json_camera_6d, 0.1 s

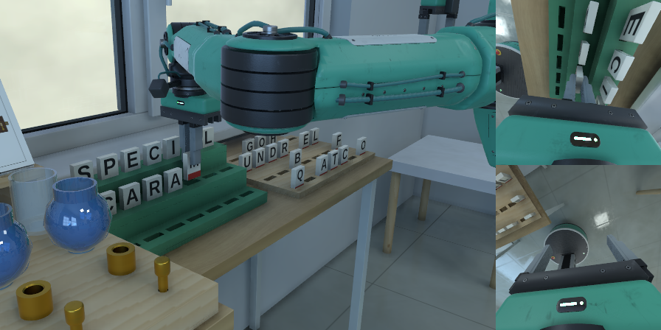R 497 -326 1315, -2 95 32, 78 -19 60, 110. L -106 -15 929, -2 95 32, -79 -21 58, 11. Base. Camera 369, 2 -95 -32
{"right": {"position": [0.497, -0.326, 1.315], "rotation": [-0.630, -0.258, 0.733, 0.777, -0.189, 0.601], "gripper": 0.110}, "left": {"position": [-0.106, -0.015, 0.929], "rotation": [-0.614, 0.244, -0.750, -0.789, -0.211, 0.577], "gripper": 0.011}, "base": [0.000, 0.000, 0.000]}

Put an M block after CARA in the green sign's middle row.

{"right": {"position": [0.497, -0.326, 1.315], "rotation": [-0.629, -0.258, 0.733, 0.777, -0.188, 0.601], "gripper": 0.110}, "left": {"position": [-0.106, -0.011, 0.933], "rotation": [-0.614, 0.244, -0.751, -0.789, -0.211, 0.577], "gripper": 0.000}, "base": [0.000, 0.000, 0.000]}
